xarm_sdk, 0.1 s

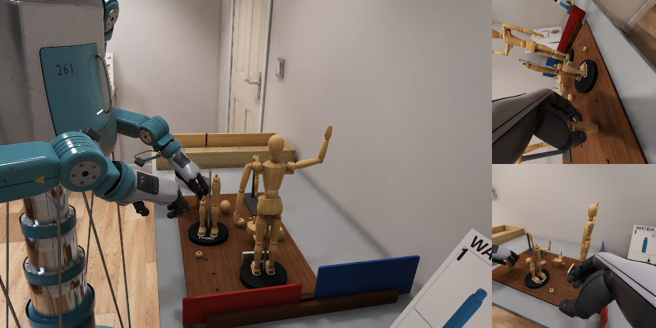R 345 -133 982, -19 54 -82, 94 34 0, 33, tips 15 23 125, 24 71 126, 6 71 125. L 325 229 849, 28 39 -88, -82 58 0, 16, tips 15 -31 124, 24 -61 126, 6 -62 125. Base. Camera 585 -727 1333, -12 92 -36, 99 15 6
right.set_servo_cartesian([344.9, -133.3, 982.1, 180.0, -34.9, 109.8])
right.set_gripper_position(293)
right.move_thumb(14.6, 22.6, 124.8)
right.move_index(24.2, 70.8, 125.7)
right.move_middle(6.5, 70.7, 125.3)
left.set_servo_cartesian([325.2, 228.8, 849.0, -179.9, 28.8, -125.2])
left.set_gripper_position(139)
left.move_thumb(15.0, -30.9, 124.3)
left.move_index(24.2, -61.4, 125.6)
left.move_middle(5.7, -61.9, 125.3)
base.move(0.0, 0.0, 0.0)

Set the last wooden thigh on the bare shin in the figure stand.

right.set_servo_cartesian([344.9, -133.1, 982.2, 180.0, -34.9, 109.8])
right.set_gripper_position(298)
right.move_thumb(14.8, 22.2, 124.8)
right.move_index(24.2, 70.6, 125.7)
right.move_middle(6.4, 70.9, 125.3)
left.set_servo_cartesian([325.9, 220.3, 872.0, -179.9, 28.8, -128.2])
left.set_gripper_position(7)
left.move_thumb(16.1, -42.1, 121.4)
left.move_index(23.0, -55.0, 123.7)
left.move_middle(5.6, -56.6, 123.4)
base.move(0.1, -0.2, 0.0)
